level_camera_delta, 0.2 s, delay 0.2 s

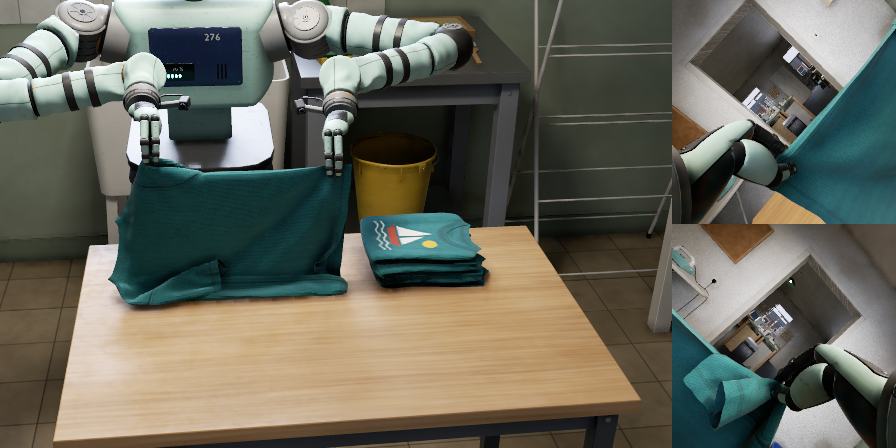R -301 677 1540, 10 81 -58, 14 -58 -80, 0, tips 14 36 103, 18 47 105, 3 46 104. L 8 712 1582, 1 89 -45, 1 45 89, 0, tips 13 -36 103, 18 -47 105, 3 -45 104. Base. Camera 941, 1 46 89, 100 -2 0

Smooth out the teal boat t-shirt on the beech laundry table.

R498449467491499498501t501511496i498491497m500497498 L505450465482497500500t501490496i499509496m500502499 B500500500
